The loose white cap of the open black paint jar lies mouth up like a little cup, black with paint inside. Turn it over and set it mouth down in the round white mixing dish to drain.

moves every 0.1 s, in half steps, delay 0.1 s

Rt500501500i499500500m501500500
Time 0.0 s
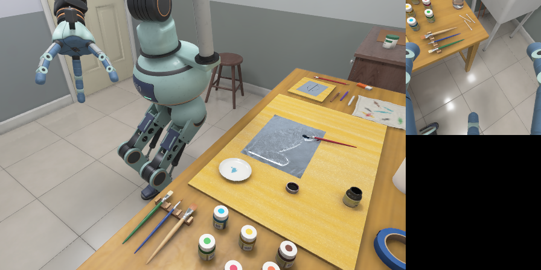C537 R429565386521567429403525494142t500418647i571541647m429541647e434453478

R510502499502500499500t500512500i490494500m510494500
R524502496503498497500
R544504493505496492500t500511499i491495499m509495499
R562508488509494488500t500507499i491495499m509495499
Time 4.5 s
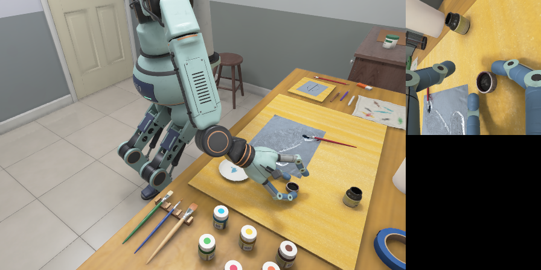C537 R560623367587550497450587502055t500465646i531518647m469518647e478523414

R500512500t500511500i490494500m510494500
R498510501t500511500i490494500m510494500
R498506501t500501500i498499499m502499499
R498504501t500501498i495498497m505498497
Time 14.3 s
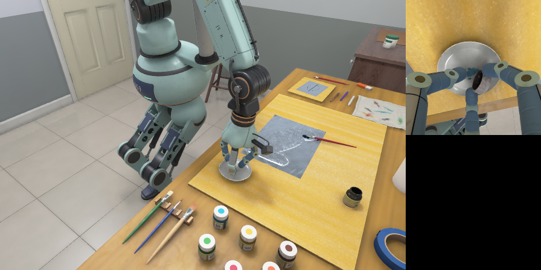C537 R523625385499600500401499486029t500481645i522509646m478510646e487497427

R494500500505500466500
R497500499502500493500
R504504501497500520500
R511506502496500536500
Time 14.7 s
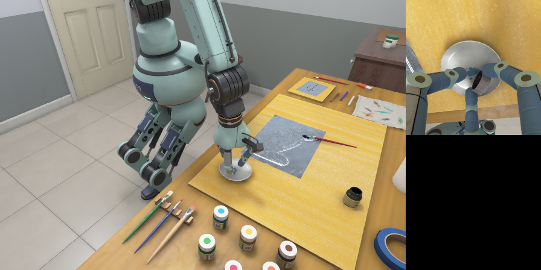C537 R522624385512599502402512486028t500481645i522509646m478509646e480495426

R509504501495500538500
R509506501495500540500
R513506500493500541500
R515506501493500541500
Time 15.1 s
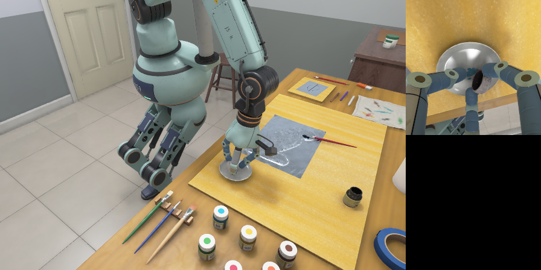C537 R523625385481598498403481486028t500481645i522509646m478510646e493501428

R515508501494500536500
R511506500495500523500
R504504501497500510500
hold
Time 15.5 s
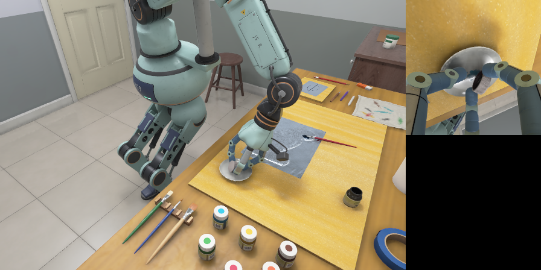C537 R525626385464593495408464487028t500481645i522509646m478509646e501507430

hold
hold
R503502501501500496500
R506502500502500487500
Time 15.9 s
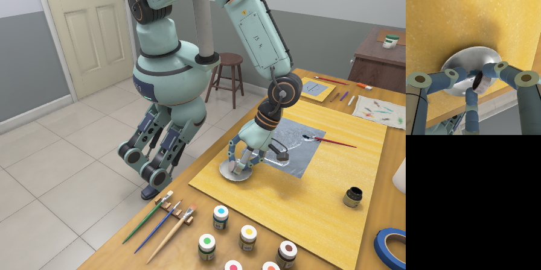C537 R525626385464593495408464487028t500481645i522509646m478509646e501507430

R506504500503500478500
R504504501504500471500
R503504501505500466500
R500504500506500464500
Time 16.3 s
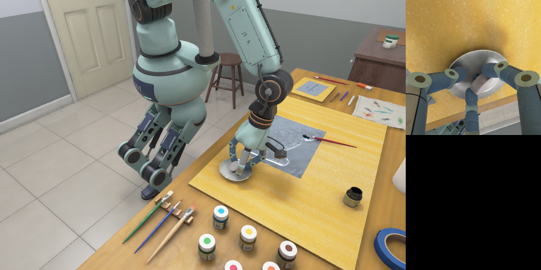C537 R527626385481598497403481486028t500481645i522509646m478509646e497503429

R500504500505502462500
R502502499504502464500
R500500500503500478500
R499500498
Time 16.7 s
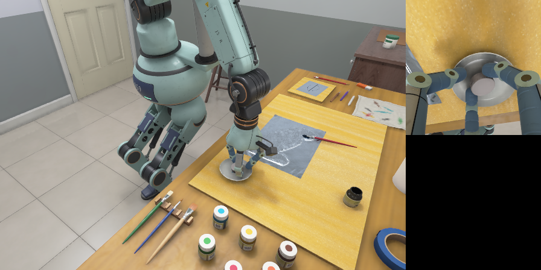C537 R528627385506600501401507486028t500481645i522509646m478509646e487499427

hold
hold
R500500500499502498500
R500500500499506492500t500498500i494500498m506500498
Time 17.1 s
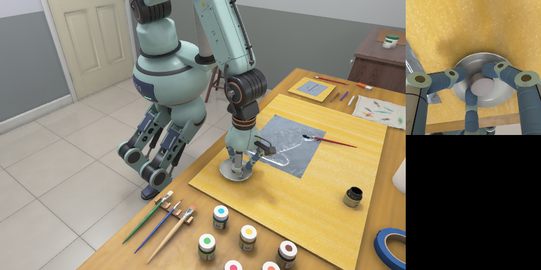C537 R528627385508600501401508486028t500481645i522509646m478509646e486498426

R498498501500510487500t500492502i501503500m500504500
R496496499500514481500t500486502i507507500m493507500
R496496499499516479500t500486502i509508501m491508501
R497496499499512485500t500488501i508507501m491507501
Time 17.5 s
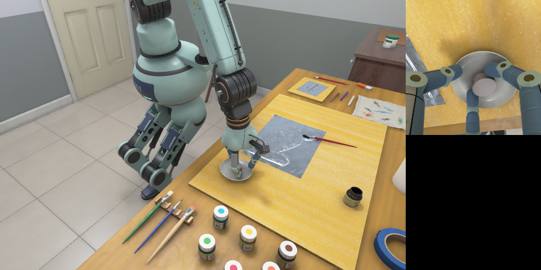C537 R528626385519598500402519494041t500472646i525513646m475513646e483496426

R499496498499506492500t500495500i505503500m495504500
R500494500500504494500i502501500m497503500
R498488501501506491500
R496480499500510487500m499500500
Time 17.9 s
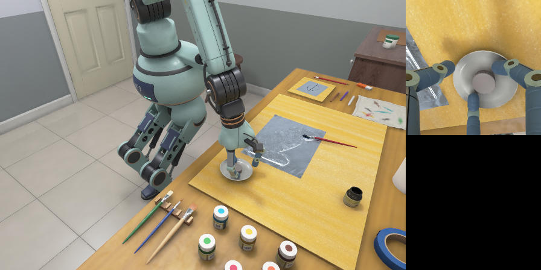C537 R528625385526597498403526499056t500464646i531518647m469519647e480495426

R492474501500512483500m500499500
R488466502499516479500
R482460504500518477500
R478456504500520477500m501500500
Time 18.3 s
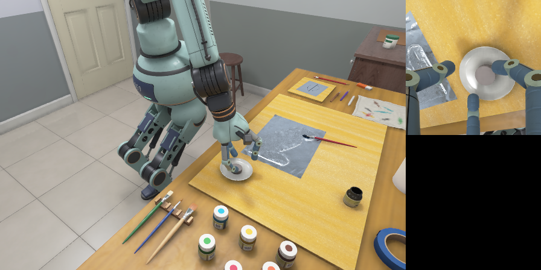C537 R526617386540592494409540511056t500464646i531518647m468518647e472488428

R474450505498518477500
R468444505499510485500
R464442507
R470452506
